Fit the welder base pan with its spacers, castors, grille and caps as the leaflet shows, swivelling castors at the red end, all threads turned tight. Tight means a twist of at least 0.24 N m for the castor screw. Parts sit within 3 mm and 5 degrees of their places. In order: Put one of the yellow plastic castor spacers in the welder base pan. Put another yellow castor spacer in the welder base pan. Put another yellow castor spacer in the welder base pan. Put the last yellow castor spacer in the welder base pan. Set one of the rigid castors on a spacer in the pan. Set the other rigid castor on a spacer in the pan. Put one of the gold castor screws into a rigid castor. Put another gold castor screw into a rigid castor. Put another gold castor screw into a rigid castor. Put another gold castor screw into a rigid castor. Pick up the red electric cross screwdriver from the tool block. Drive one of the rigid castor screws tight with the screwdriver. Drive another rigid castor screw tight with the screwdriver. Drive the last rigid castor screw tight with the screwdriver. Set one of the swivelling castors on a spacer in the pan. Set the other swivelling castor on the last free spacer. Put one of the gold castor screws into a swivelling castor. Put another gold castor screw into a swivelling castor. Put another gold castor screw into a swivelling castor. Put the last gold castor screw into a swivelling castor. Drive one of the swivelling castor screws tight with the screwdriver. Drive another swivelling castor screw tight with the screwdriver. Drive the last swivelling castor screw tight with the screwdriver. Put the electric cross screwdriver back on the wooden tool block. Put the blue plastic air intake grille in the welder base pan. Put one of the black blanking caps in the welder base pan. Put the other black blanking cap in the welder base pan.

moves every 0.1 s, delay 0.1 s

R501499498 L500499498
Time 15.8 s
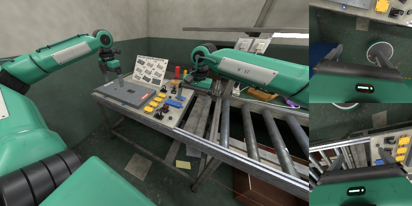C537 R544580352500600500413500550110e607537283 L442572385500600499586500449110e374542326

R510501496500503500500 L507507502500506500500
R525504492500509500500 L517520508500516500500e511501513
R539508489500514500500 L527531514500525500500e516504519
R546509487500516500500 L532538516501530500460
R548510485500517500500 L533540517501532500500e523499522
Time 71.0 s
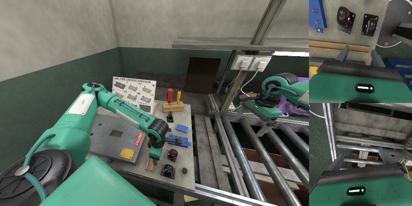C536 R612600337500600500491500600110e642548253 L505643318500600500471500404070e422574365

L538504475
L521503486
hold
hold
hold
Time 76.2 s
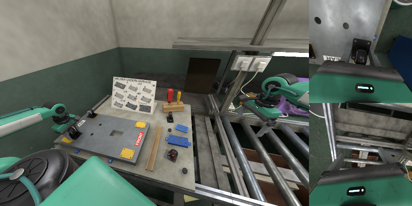C536 R613600337500600500491500600110e642549253 L370642352500600500476500403053e348566268

L472523505500499500500e500501494
Re506501489 L487519504e500502493
hold
L500502501
hold
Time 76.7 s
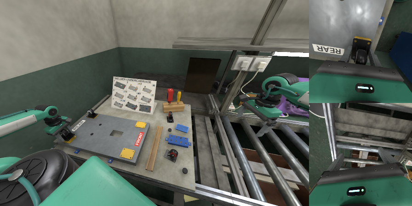C536 R613600337500600500491500600110e643549253 L357648353501600500477500403053e348567268

L500502501500500500500
hold
L499503502
L499505501
L499507501
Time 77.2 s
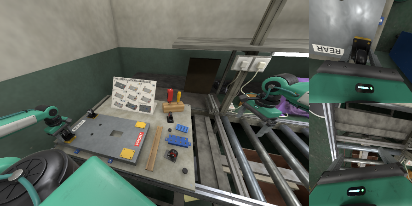C536 R613600337500600500491500600110e643549253 L357649353500600500477500403053e348568268

L500508501
L500508502
L499508502
L499508501
L499508501
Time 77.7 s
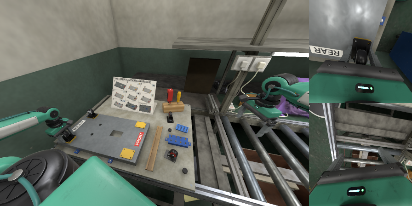C536 R613600337500600500491500600110e643549253 L357652353500600500477500403053e348568269

L500508502
L500508502
L499502502
hold
hold
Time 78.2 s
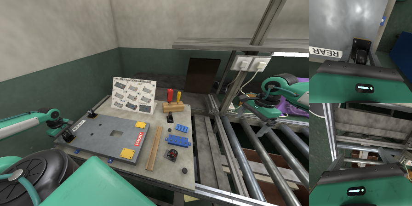C536 R613600337500600500491500600110e642549253 L357653353500600500477500403053e348568270

L500502501
hold
hold
L500502502500500500513
hold
